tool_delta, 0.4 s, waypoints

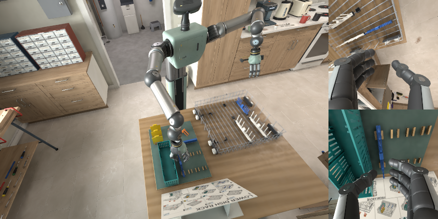R 16 884 373, 10 98 -16, 98 -7 19, 24, tips 0 -22 145, 23 20 147, 0 20 146, -23 20 146. L 603 713 932, 13 96 -25, 25 21 94, 35, tips 0 27 145, 23 -26 146, 0 -26 146, -23 -26 147. Base. Camera 1014, -7 75 66, 100 10 0

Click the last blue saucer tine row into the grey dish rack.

R508497535500500500499t500499500i500500500m500500500r500500500 L500500500500500500501t500500500i500500500m500500500r500500500 B500500500
